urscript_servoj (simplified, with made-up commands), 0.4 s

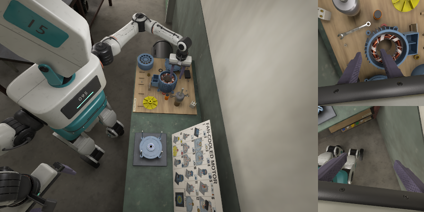R joints -4 122 35 116 -47 99 -139, 309 -315 357, 0 0 -100, 0 -100 0, 128. L joints 91 91 -88 99 93 -92 -57, 367 521 142, 2 -5 -100, -90 -43 0, 51. Torso joints 376. Base. Camera 556 -174 1019, -17 44 -88, 85 51 9
right: servoj([-0.0621, 2.1348, 0.6171, 2.0242, -0.8236, 1.7304, -2.4241])
right: rq_move(0)
left: servoj([1.5937, 1.5970, -1.5294, 1.7246, 1.6231, -1.6076, -1.0001])
left: rq_move(154)
set_torso([0.376])
set_base([0.000, 0.000, 0.0000])

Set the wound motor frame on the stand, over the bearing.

left: servoj([1.4709, 1.5889, -1.6109, 1.7183, 1.5947, -1.4050, -1.0062])
